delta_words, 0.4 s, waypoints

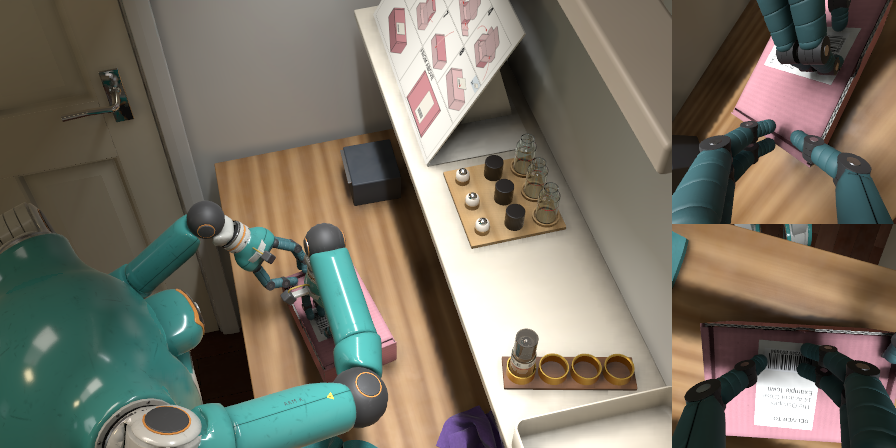R -120 1510 946, -9 99 -6, -49 1 87, 33, tips 0 -27 145, 12 26 147, -12 21 144. L -173 1505 1059, 66 75 -3, -57 47 -67, 16, tips 0 16 145, 12 -17 146, -12 -17 147. Base. Camera 1595, -5 79 62, 100 6 0

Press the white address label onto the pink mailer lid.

R right 10 down 10 near 16 tipnear 1 ccw 8 tipleft 1 open 5t500499500i500501500m500507502 L right 1 down 11 away 1 tipleft 1 open 19t500519505i500499500m500500500 B500500500
